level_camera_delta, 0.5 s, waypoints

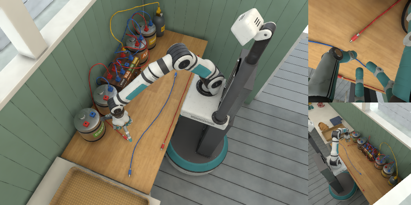R -193 1225 574, 4 100 2, 70 -4 71, 29, tips 0 -23 147, 112 -36 129, 14 18 146, -13 18 146, -113 -37 129. Base. Camera 1395, 0 86 51, 100 0 0

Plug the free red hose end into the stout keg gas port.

R500570480500489499501t500500500i500500500m500501500r500501500l500500500 B500500500
